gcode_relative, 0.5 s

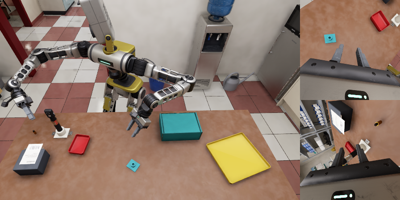R 573 -199 151, 30 73 -62, -28 -55 -79, 37. L 394 353 160, 51 -29 -81, -45 -89 4, 40. Base. Camera 816 661 947, -62 -30 -72, -46 89 2

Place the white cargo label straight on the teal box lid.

T1 G91 G1 X48.2 Y23.9 Z-33.3 A15.5 B-1.0 C-6.3 S37.2
